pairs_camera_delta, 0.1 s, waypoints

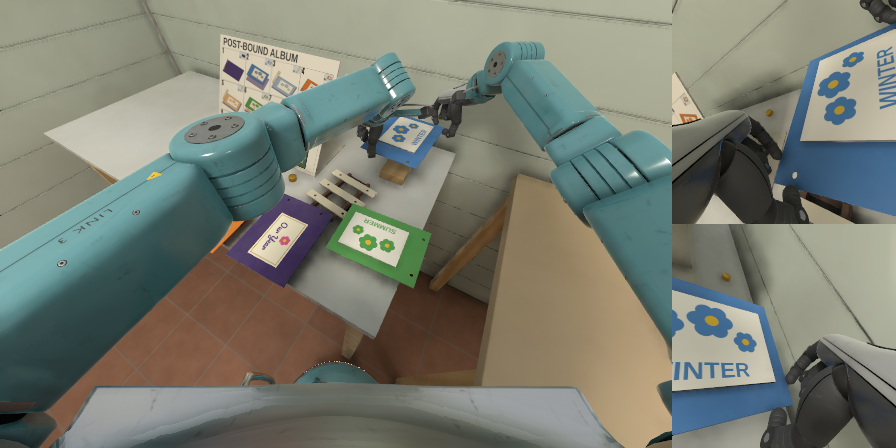R 290 -262 630, 0 58 81, -19 -80 57, 20, tips 15 23 106, 17 71 108, 6 45 62. L 80 -197 584, 0 58 81, 19 80 -57, 21, tips 15 -21 107, 17 -72 108, 6 -44 68. Base. Head 0 54. Camera 1321, 0 -58 -81

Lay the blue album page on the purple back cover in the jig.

R: position x=-62 y=+43 z=-11 rotation rx=+0.0 ry=+4.0 rz=+5.2 grip=-14 thumb thumb_x=+2 thumb_y=+5 thumb_z=-1 index index_x=+1 index_y=-5 index_z=-2 middle middle_x=+0 middle_y=+0 middle_z=+0 | L: position x=-66 y=+23 z=+2 rotation rx=-0.2 ry=+3.8 rz=+5.5 grip=-15 thumb thumb_x=+1 thumb_y=-4 thumb_z=-1 index index_x=+0 index_y=+3 index_z=-1 middle middle_x=+0 middle_y=+0 middle_z=+1 | base forward=+0 left=+0 turn_left=+0.0 | head pan=+0.5 tilt=+0.0
